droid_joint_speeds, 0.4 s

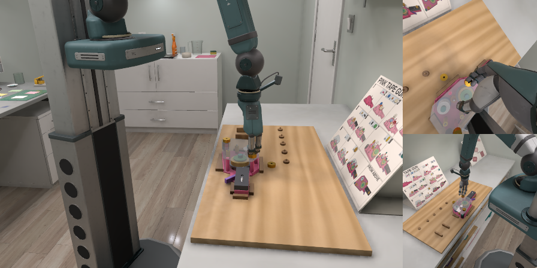R joints -1 55 107 17 67, 502 44 120, -25 55 -80, 32 -73 -60, 55, tips 15 13 124, 25 84 126, 6 81 126. Torso joints 836. Base. Camera 771 -843 493, -41 84 -36, 90 43 -3

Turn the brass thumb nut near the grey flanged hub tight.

[-0.01, 0.06, -0.17, 0.12, -2.21, 0.45, 0.000, 0.000, 0.000, -0.002, -0.005, -0.002, 0.000, 0.000, 0.000, 0.000, 0.000, 0.000, 0.000]
